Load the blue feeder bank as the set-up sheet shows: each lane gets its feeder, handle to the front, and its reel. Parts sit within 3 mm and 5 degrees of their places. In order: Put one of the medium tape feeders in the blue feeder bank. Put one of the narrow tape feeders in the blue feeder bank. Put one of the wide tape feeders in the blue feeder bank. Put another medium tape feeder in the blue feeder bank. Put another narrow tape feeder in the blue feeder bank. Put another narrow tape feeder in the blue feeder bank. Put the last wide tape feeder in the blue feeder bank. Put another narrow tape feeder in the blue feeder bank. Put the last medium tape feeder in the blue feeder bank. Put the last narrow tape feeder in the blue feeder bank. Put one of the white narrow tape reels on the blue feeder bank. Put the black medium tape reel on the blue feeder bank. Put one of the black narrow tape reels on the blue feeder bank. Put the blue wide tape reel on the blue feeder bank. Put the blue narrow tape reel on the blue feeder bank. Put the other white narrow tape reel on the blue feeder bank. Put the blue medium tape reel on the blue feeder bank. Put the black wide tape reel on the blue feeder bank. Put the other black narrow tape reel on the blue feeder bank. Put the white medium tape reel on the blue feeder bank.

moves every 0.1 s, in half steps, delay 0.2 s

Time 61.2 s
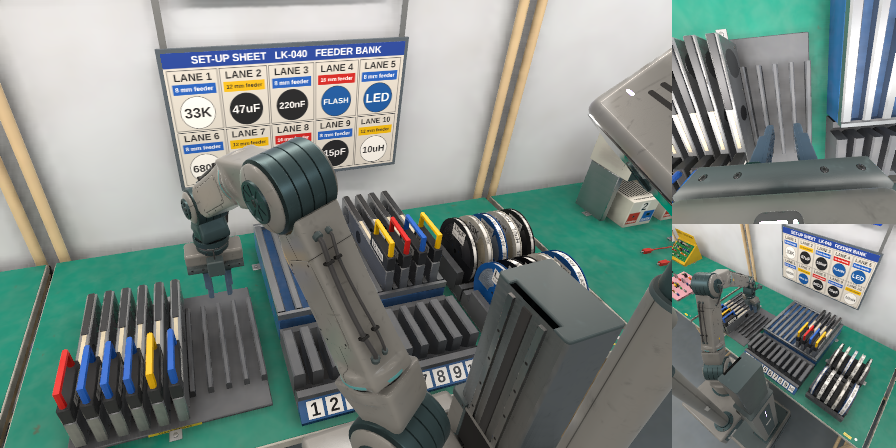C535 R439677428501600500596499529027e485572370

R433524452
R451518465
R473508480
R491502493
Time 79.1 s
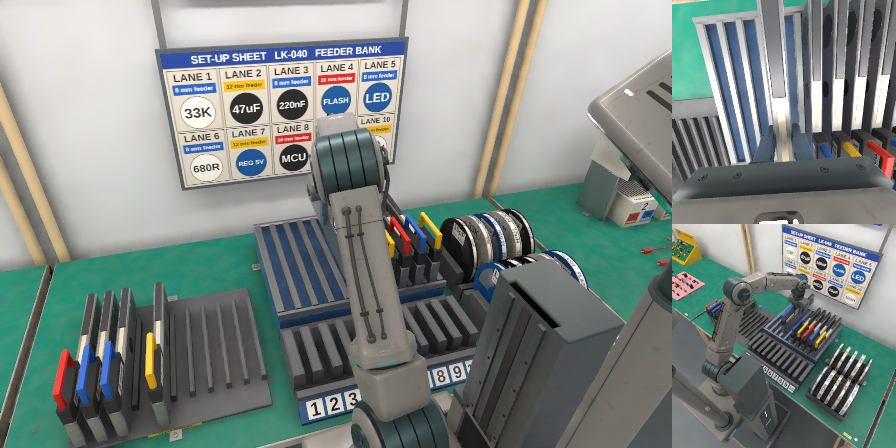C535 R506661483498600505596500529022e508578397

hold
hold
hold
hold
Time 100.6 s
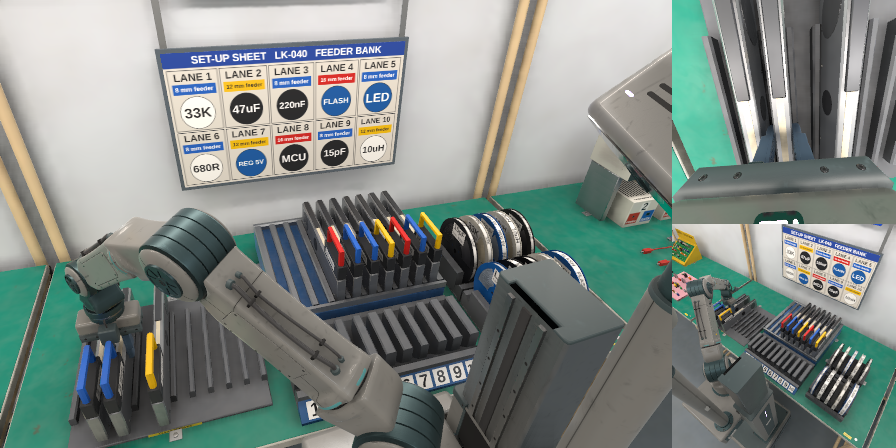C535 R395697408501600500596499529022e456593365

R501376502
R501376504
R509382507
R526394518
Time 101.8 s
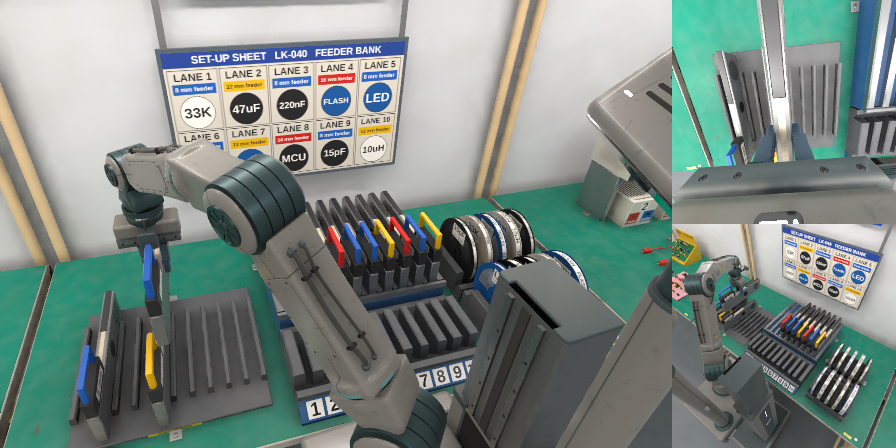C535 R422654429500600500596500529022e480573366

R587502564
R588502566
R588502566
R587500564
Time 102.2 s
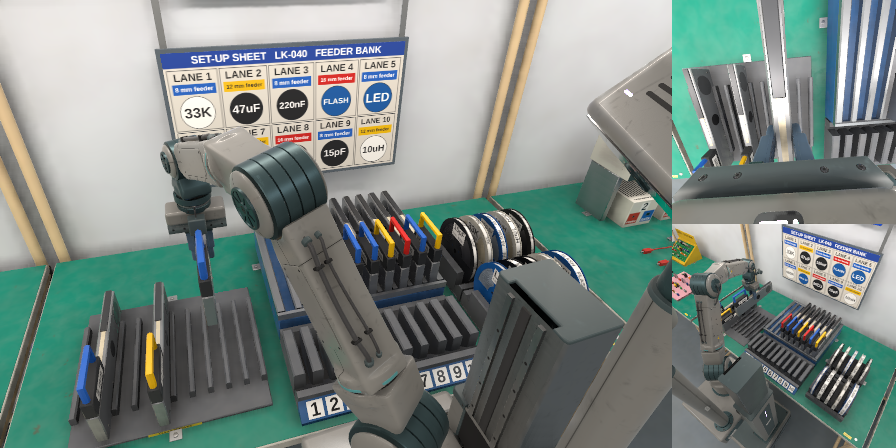C535 R440656443500600500596500529022e487572372

R587500564
R587502564
R587502564503500501500
R585502565504500501500e528506537
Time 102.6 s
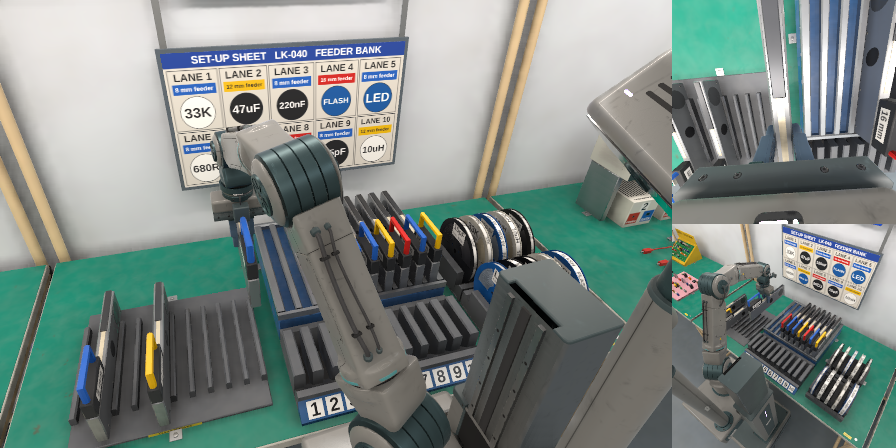C535 R459658457500600500596500529022e491573379

R587500564504502501500
R585500565504502501500
R582502562504500501500
R570500551504500501500
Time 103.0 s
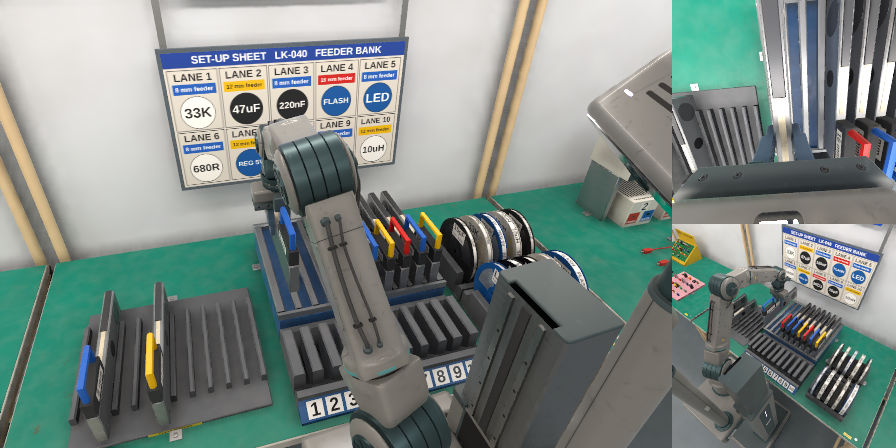C535 R477660471499600503596500529022e497575387

R552498538
R527494520
R508492505502500499500
hold
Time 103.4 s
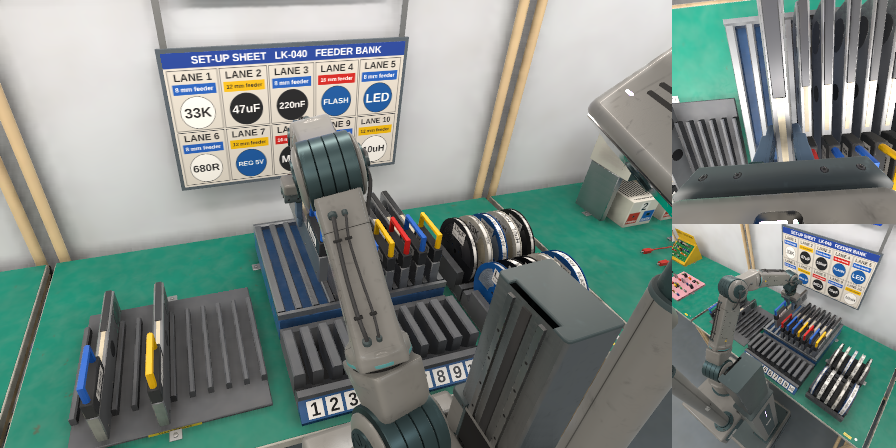C535 R489661479498600505596500529022e500577392

hold
hold
hold
hold
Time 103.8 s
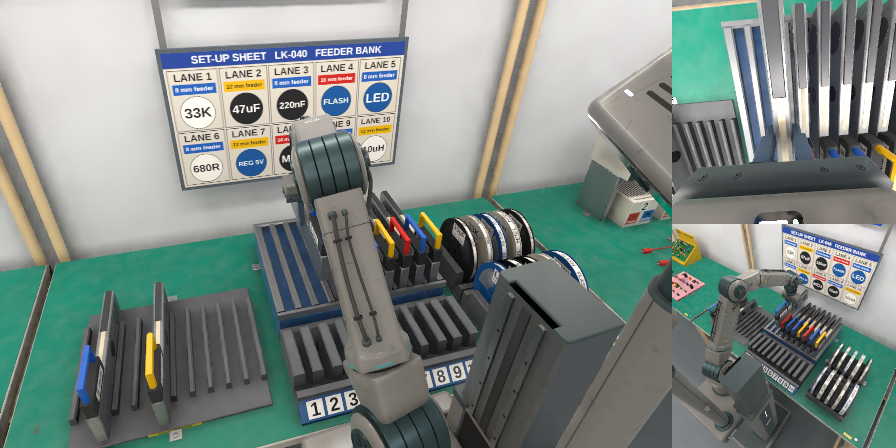C535 R489661479499600506596500529022e500577392

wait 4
R501492497
hold
hold
R501492497
hold
R501498497
R500524500498500501500
R500552500
R500564500
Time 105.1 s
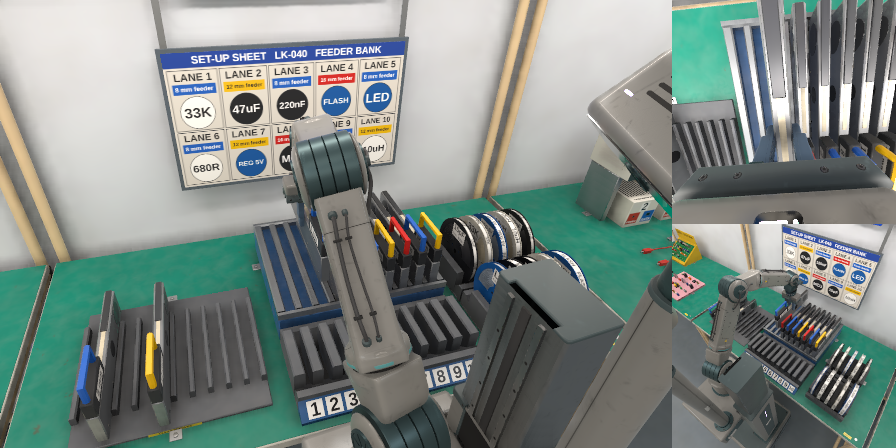C535 R489663479498600506596500529022e500577393

R499560498
R501550497
R501540497497500499500
R504520492
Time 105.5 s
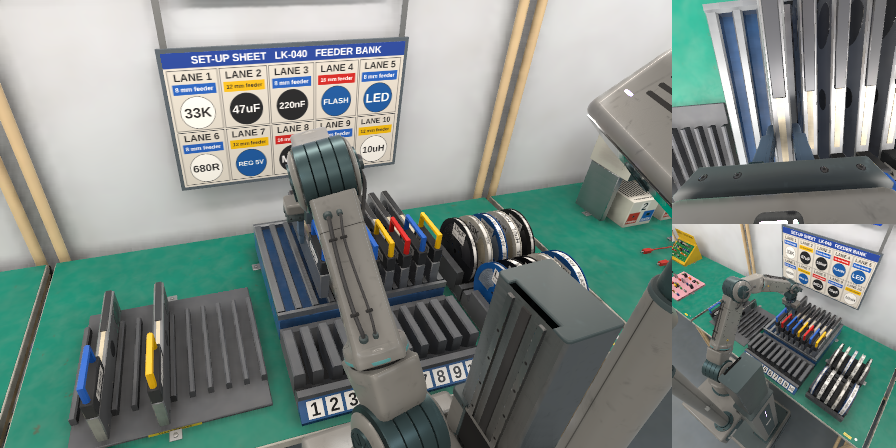C535 R489678480498600506596500529022e498581397

R504504488
R505498490496500499500
R502502495492500496500
R502506495490500497500
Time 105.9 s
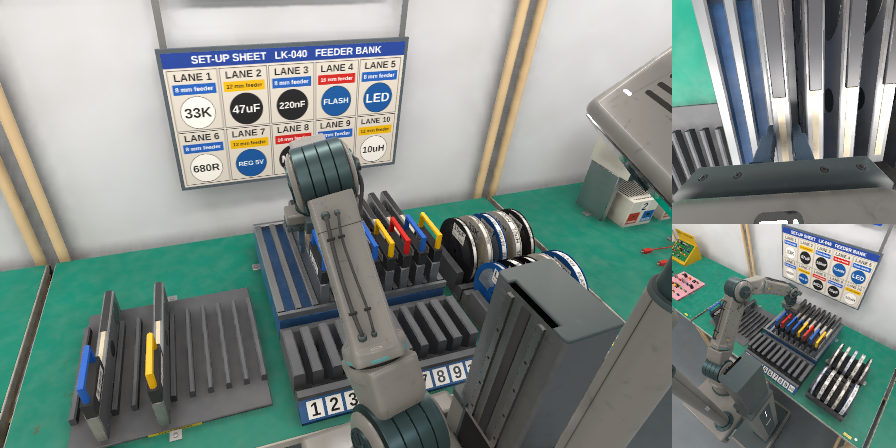C535 R489681479498600505596500529022e498582398

R503504497493500498500
R502500495495500498500
R502498495
hold
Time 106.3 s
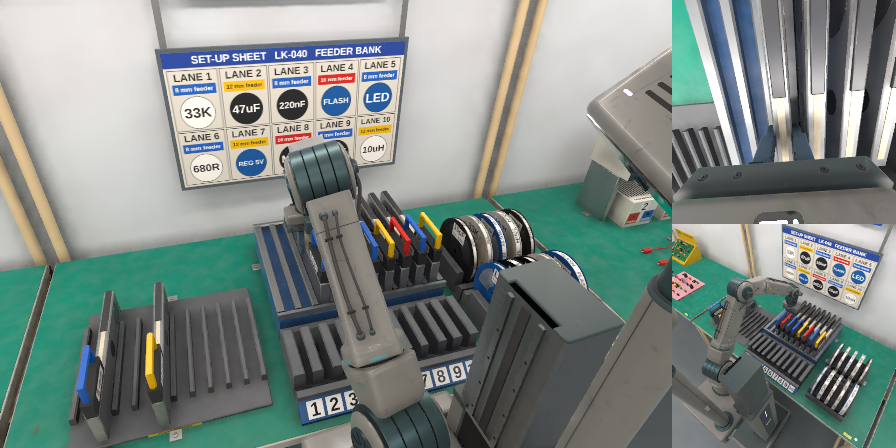C535 R489683479499600500596500529022e497585400

hold
R502502495498500501510
R502500495498500501505
hold
R499500498499500498500
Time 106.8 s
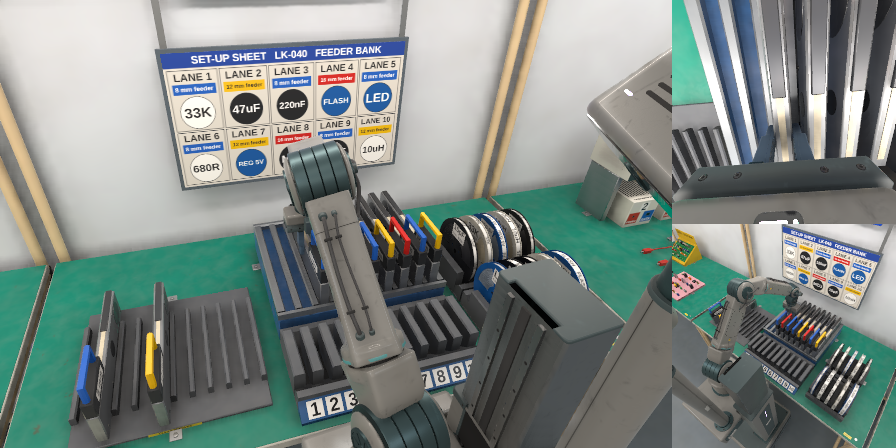C535 R489683479499600500596501529032e497585401

hold
hold
hold
hold
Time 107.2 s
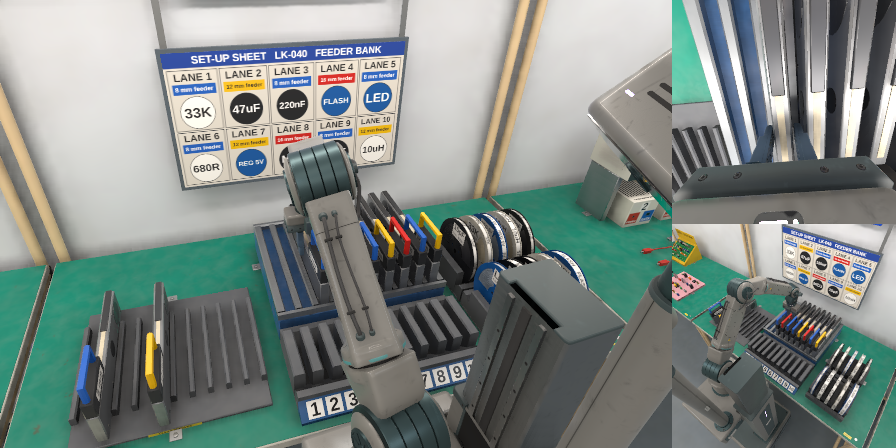C535 R489683479500600499596500529027e497585400

hold
R500464500
R500428500
R494404496
R488402490
R470408477
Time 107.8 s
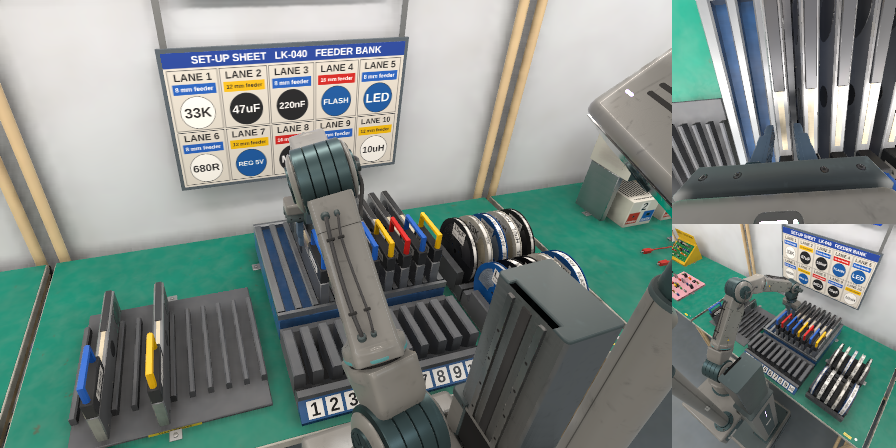C535 R489670478500600500596500529027e498581397

R454422461500500500509
R435452445
R425480436
R420502431
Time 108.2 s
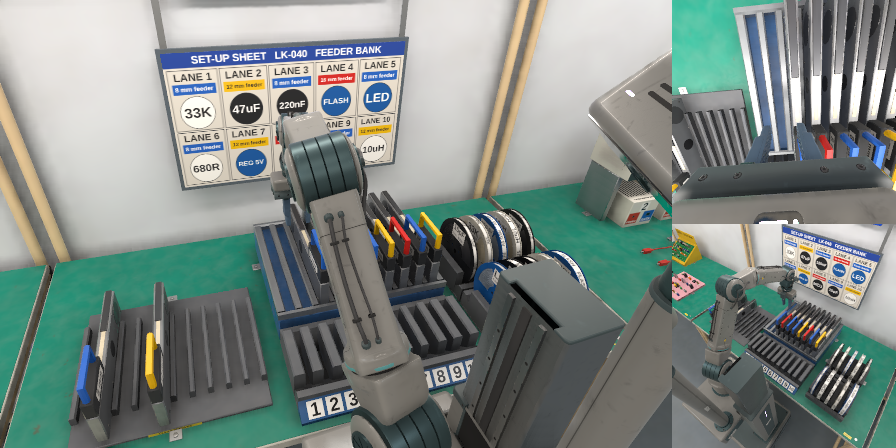C535 R479654471500600500596500529036e497575387

R420514431
R421522431
R422528433
R423534434
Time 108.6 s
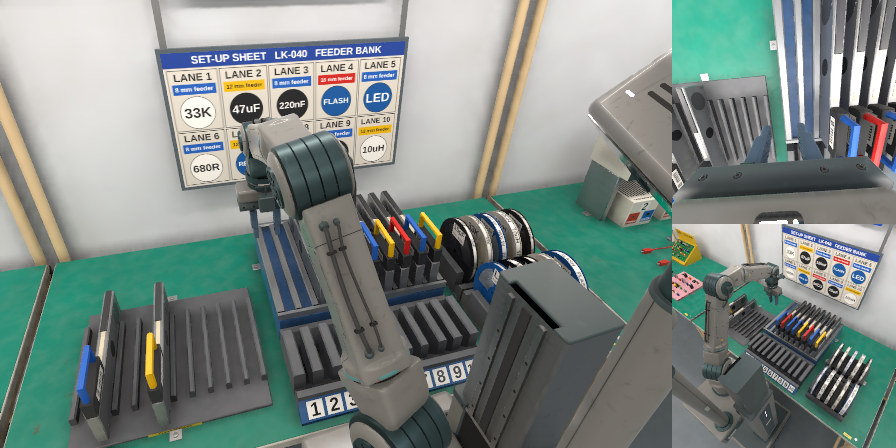C535 R462657456500600500596500529036e493572378

R425538436
R425540436
R425540436
R425540436
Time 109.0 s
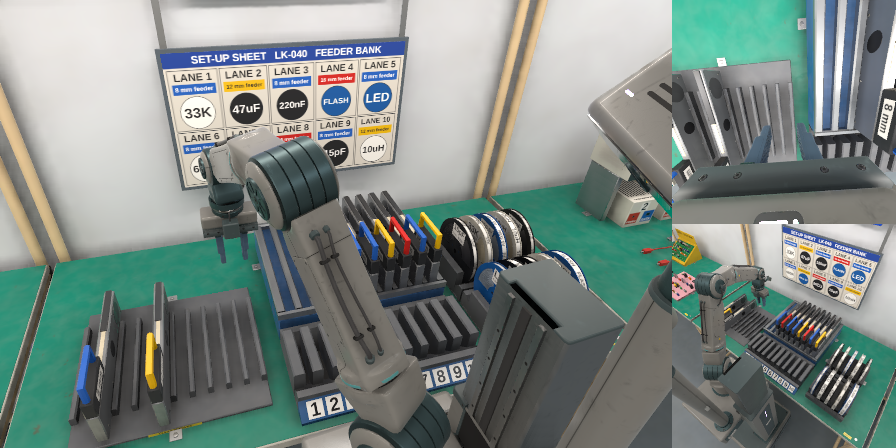C535 R446664442500600500596500529036e487572373

R425540436
R425538436
R425540436
R428540437
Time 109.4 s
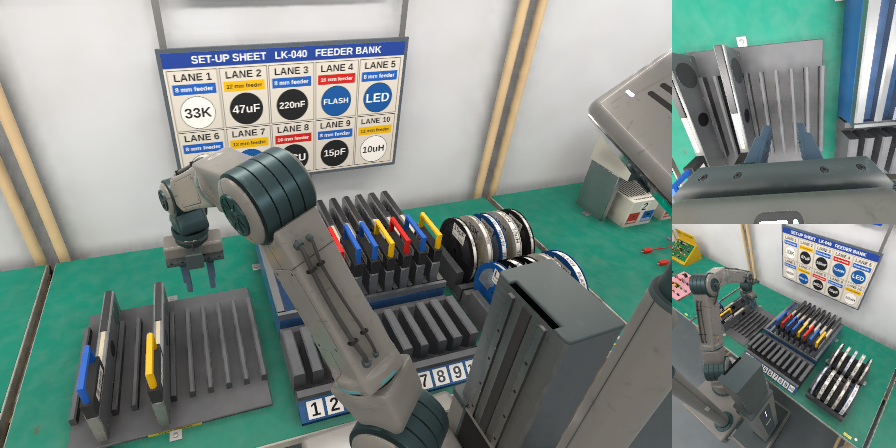C535 R430673429500600500596500529036e480575369

R429538441e466518489
R442530451e471516491
R457524463
R477512478
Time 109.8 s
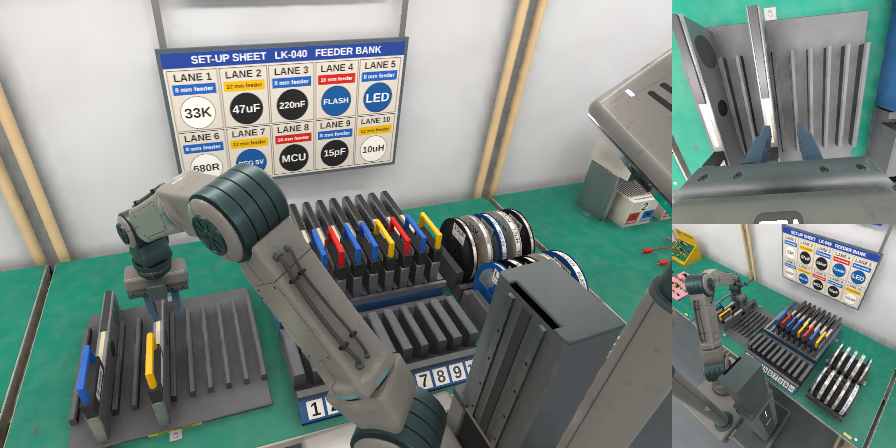C535 R416680417501600500596500529036e473578366

R493504492
hold
hold
hold
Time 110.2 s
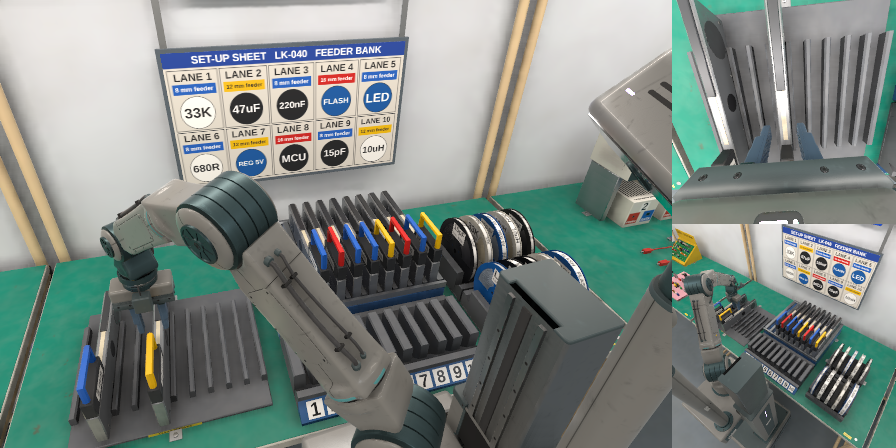C535 R412683414500600500596500529036e470580365

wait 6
R499500503
hold
hold
hold
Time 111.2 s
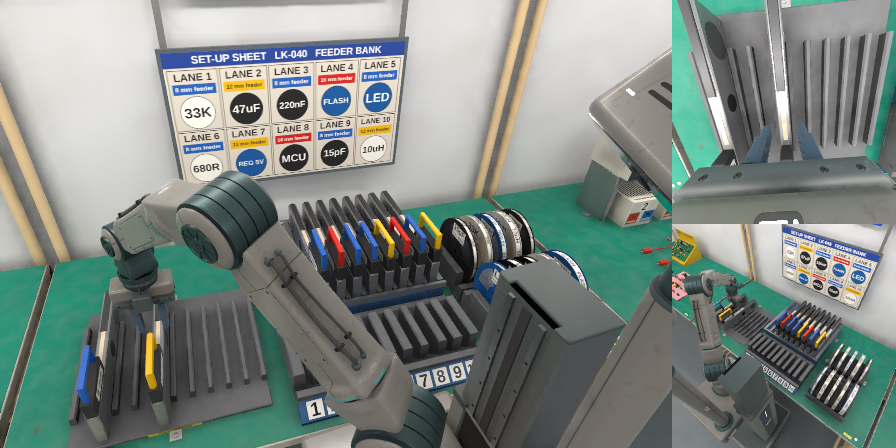C535 R412683414500600500596500529036e470580365

R501524497501500502500
R503550497
R501558497
R500552500
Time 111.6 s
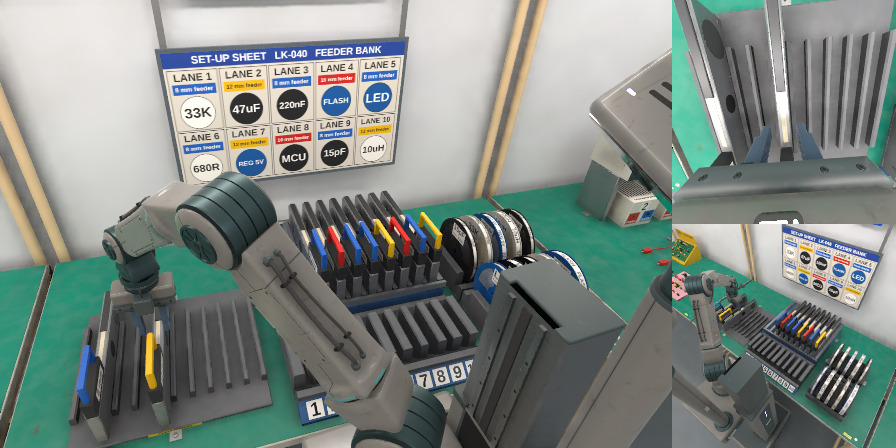C535 R412688414500600500596501529036e468581366

R500544500
R500538500
R500522500
hold
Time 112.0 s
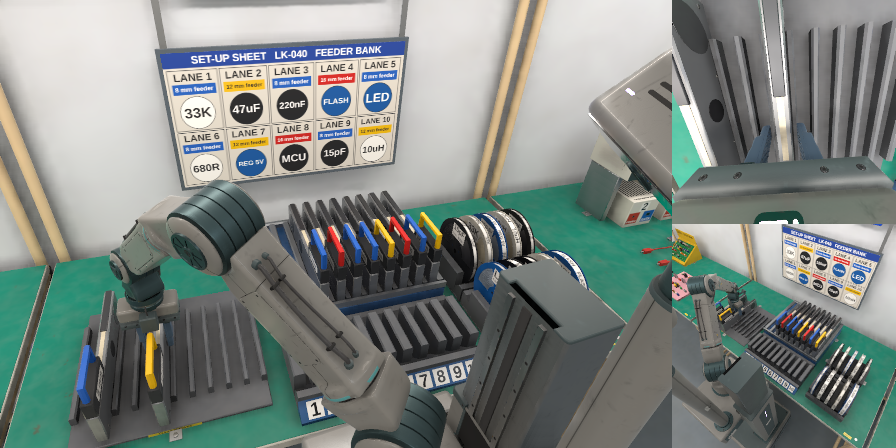C535 R412698414500600500596500529036e465585368

hold
R500498500500500500464
R500500500
hold
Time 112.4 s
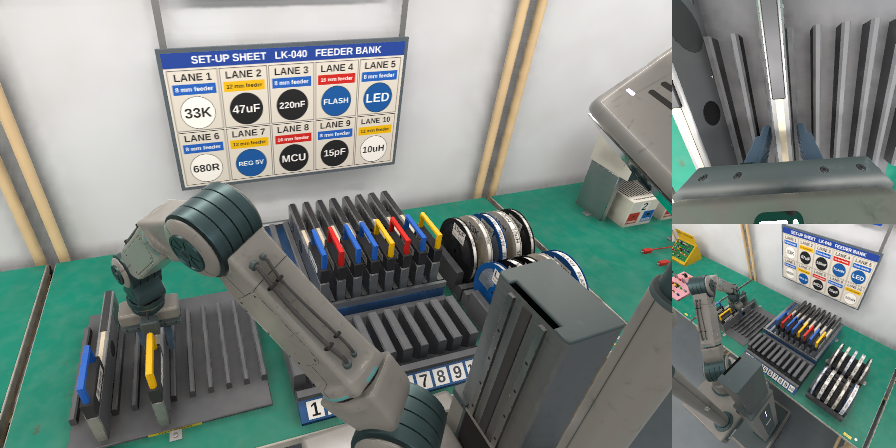C535 R412699414500600500596501529021e464586368

hold
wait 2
R500462500
R503424501
R507390508
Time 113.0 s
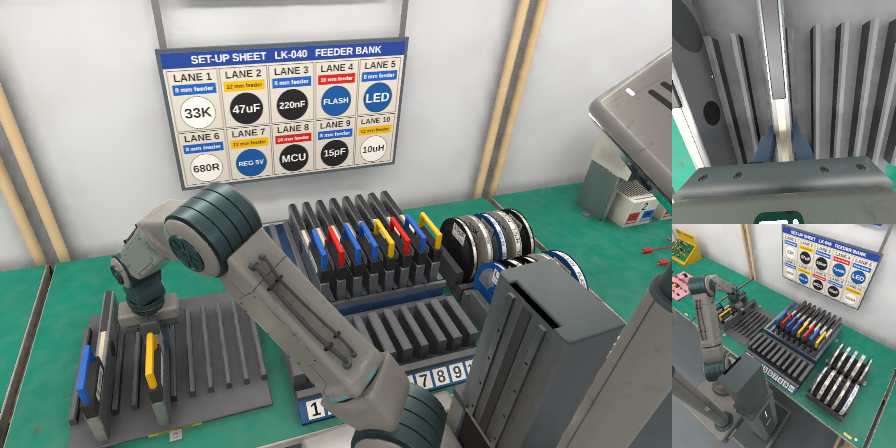C535 R412697414500600500596500529022e465585367

R520380520
R540396539
R559418557
R574442569
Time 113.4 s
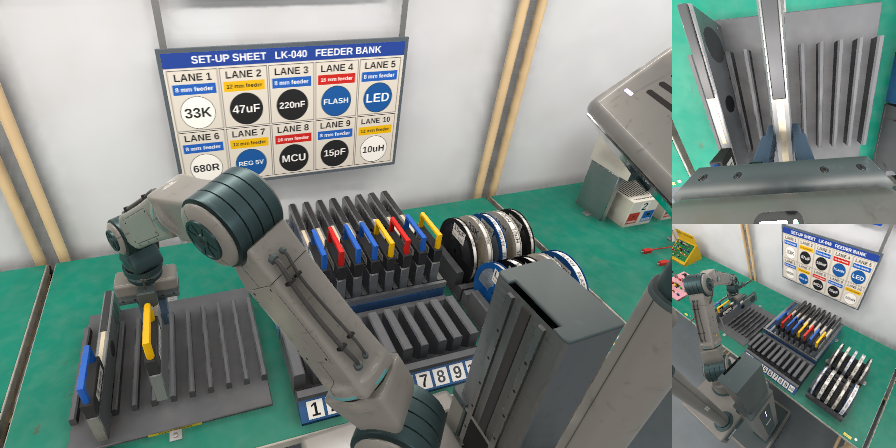C535 R417676418500600500596500529022e475576365

R579458576
R581472575
R581478577
R583482576
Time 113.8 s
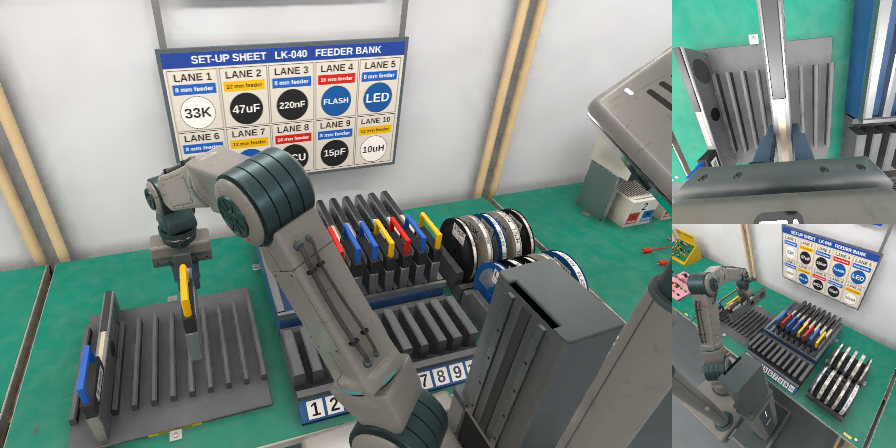C535 R433667433499600500596501529022e483573370

R584482578502502499500
R582482579
R581482577504502501500
R583482576
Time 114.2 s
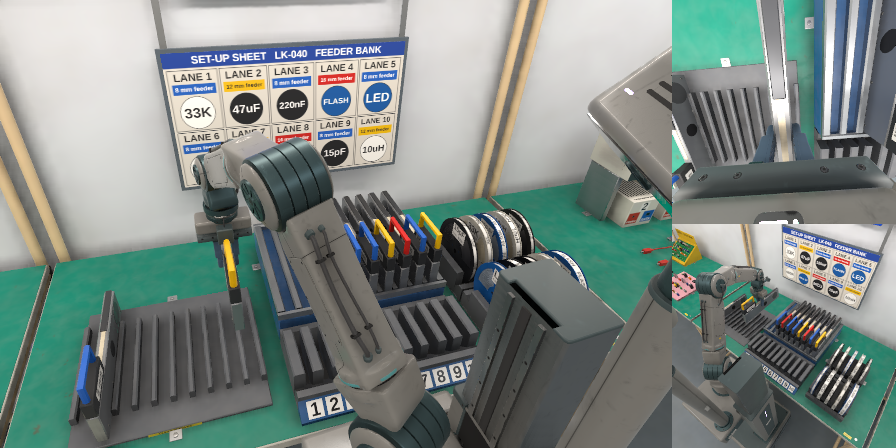C535 R451665450499600500596500529022e488573377

R583482576504500501500
R581484577504500501500
R578484574504500501500
R568482563504500501500
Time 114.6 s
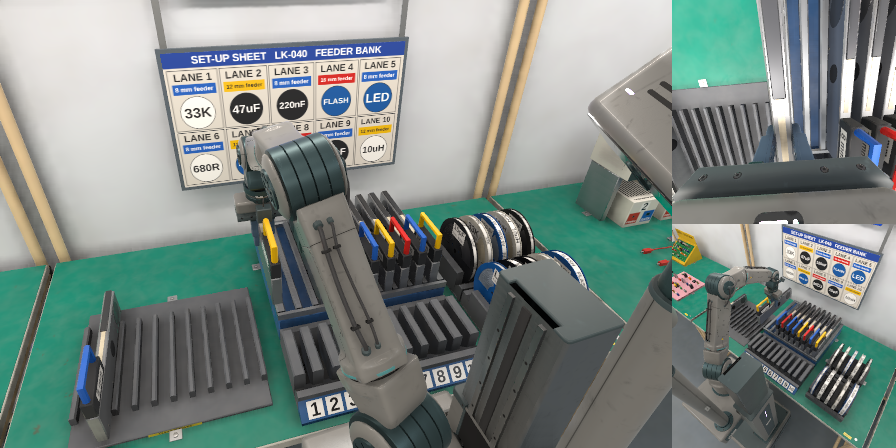C535 R466663464499600503596500529022e492574382

R551486547
R526490525503502501500
hold
hold
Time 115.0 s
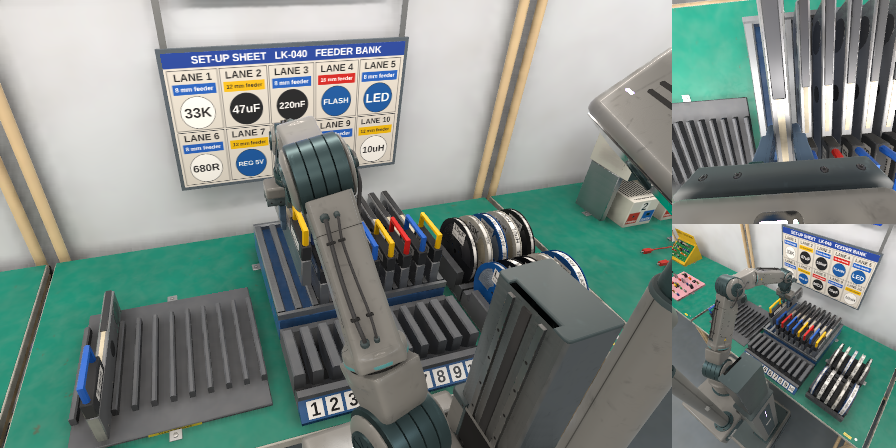C535 R479661477498600506596500529022e497577391

R501492496
hold
hold
hold
hold
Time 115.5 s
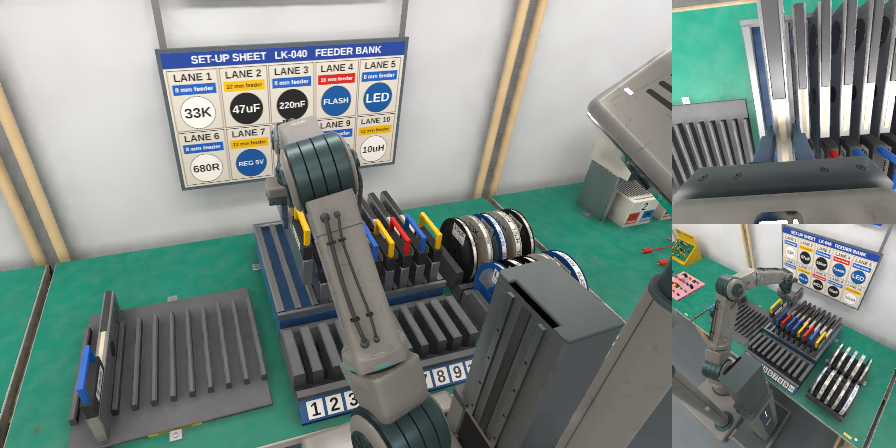C535 R479661477498600506596500529022e497577390

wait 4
R501492497
hold
hold
R499520498497498499500
R499550498
R499566498
R499558498
R501550496
